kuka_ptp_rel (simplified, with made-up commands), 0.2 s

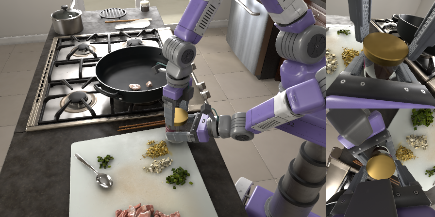R joints 33 18 -5 116 -25 36 -110, 328 -424 115, 0 0 -100, 100 3 0, 75. L joints -39 90 16 85 159 42 -23, 331 -431 53, 27 -92 -29, -96 -29 0, 75. Torso joints 340. Camera 894 -72 691, -62 -45 -64, -58 82 -1

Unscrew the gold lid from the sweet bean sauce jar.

R: PTP_REL {A1 0.09, A2 -0.05, A3 0.19, A4 -0.14, A5 0.15, A6 0.38, A7 -0.84}
R: GRIP(65.7)
L: GRIP(65.0)
